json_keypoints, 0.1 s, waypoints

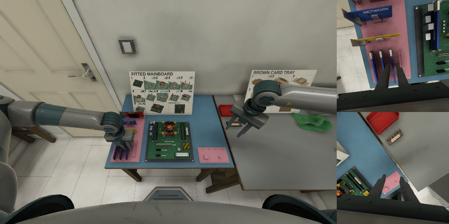R 435 -331 173, 0 0 -100, -71 -71 0, 50. L 405 234 40, 0 0 -100, 1 -100 0, 22. Base. Head 0 52. Camera 130 -1 720, 61 0 -79, 0 -100 0
{"right": {"points": [434.8, -331.2, 293.1, 459.9, -306.6, 173.1, 410.5, -356.0, 173.0]}, "left": {"points": [404.7, 233.5, 159.5, 404.7, 212.6, 39.5, 404.4, 254.4, 39.5]}, "base": [0.0, 0.0, 0.000], "head": [-0.001, 0.906]}

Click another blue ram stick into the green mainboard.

{"right": {"points": [434.8, -332.3, 292.9, 459.9, -307.3, 173.1, 410.4, -356.5, 172.8]}, "left": {"points": [403.6, 232.6, 160.2, 404.7, 223.1, 40.1, 404.7, 243.1, 40.2]}, "base": [0.1, -0.2, 0.000], "head": [0.007, 0.897]}
